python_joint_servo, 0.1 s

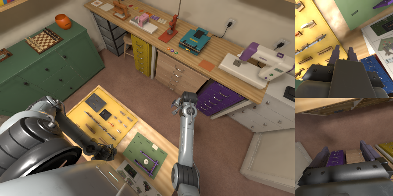R joints 26 -13 -24 68 -1 -97 28, 531 11 311, 0 0 -100, 0 100 0, 94. L joints 1 55 -96 116 9 -60 46, 20 210 156, 0 0 -100, -63 -78 0, 28. Torso joints 724. Base. Head 39 66. Camera 206 37 1054, 32 26 -91, 63 -78 0
right.servo_j([0.457, -0.228, -0.427, 1.187, -0.012, -1.694, 0.493])
right.gripper.move(0.094)
left.servo_j([0.009, 0.968, -1.671, 2.023, 0.157, -1.051, 0.808])
left.gripper.move(0.028)
torso.move(0.724)
base.move(0.000, 0.000, 0.000)
head.move(0.676, 1.151)

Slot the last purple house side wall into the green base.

left.servo_j([0.032, 1.078, -1.754, 2.015, 0.221, -0.932, 0.629])
